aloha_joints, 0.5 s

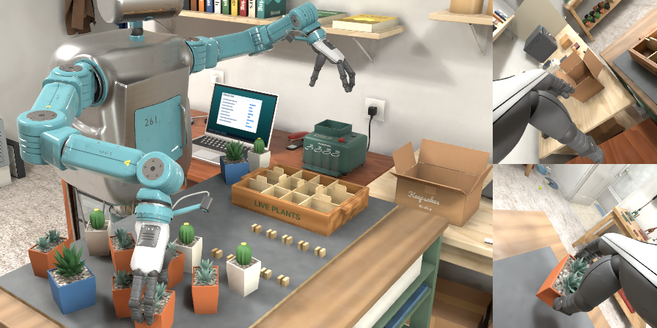R joints 91 59 -88 68 51 -80 84, 577 -562 102, 0 0 -100, 35 -94 0, 67, tips 15 6 124, 21 89 126, 4 89 125. L joints 92 82 -60 114 80 -81 32, 468 400 264, 0 0 -100, -100 0 0, 96, tips 15 12 123, 21 -106 124, 4 -106 125. Torso joints 300. Base. Camera 1147 -1203 695, -48 79 -37, 85 52 1
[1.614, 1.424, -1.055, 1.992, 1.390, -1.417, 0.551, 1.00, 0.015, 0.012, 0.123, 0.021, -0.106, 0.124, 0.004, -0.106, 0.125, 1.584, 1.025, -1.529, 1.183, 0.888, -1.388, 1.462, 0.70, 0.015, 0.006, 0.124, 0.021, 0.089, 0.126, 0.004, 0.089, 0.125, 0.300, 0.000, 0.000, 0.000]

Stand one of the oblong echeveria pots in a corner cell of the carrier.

[1.621, 1.422, -1.049, 1.989, 1.394, -1.427, 0.549, 1.00, 0.015, 0.012, 0.123, 0.021, -0.106, 0.124, 0.004, -0.106, 0.125, 1.794, 1.080, -1.503, 1.520, 0.961, -1.658, 1.435, 0.54, 0.016, 0.020, 0.123, 0.021, 0.081, 0.126, 0.004, 0.084, 0.124, 0.298, 0.000, 0.000, 0.000]
